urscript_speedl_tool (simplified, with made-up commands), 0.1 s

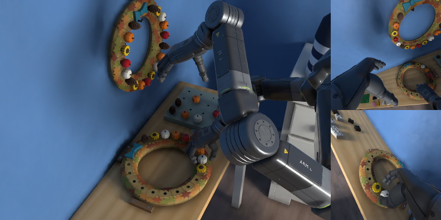R 80 1046 920, 0 100 0, -100 0 -3, 41, tips 15 19 124, 24 74 125, 6 75 125, -10 40 62, -22 39 56. L 20 657 884, 0 100 0, 97 0 -23, 96, tips 15 12 123, 21 -106 124, 4 -106 125, -13 -107 122, -28 -104 102. Base. Camera 1139, -3 66 75, 100 5 0

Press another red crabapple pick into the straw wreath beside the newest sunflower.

right: speedl(in_tool([-0.205, -0.065, -0.018, 0.00, 0.00, 0.00]), a=5)
right: rq_move(154)
right: set_thumb([0.000, 0.000, 0.000])
right: set_index([0.000, 0.000, 0.000])
right: set_middle([0.000, 0.000, 0.000])
right: set_ring([0.000, 0.000, 0.000])
right: set_little([0.000, -0.003, 0.012])
left: speedl(in_tool([0.004, 0.001, 0.000, 0.00, 0.00, 0.00]), a=5)
left: rq_move(0)
left: set_thumb([0.000, 0.000, 0.000])
left: set_index([0.000, 0.000, 0.000])
left: set_middle([0.000, 0.000, 0.000])
left: set_ring([0.000, 0.000, 0.000])
left: set_little([0.000, 0.000, 0.000])
set_base([0.000, 0.000, 0.00])
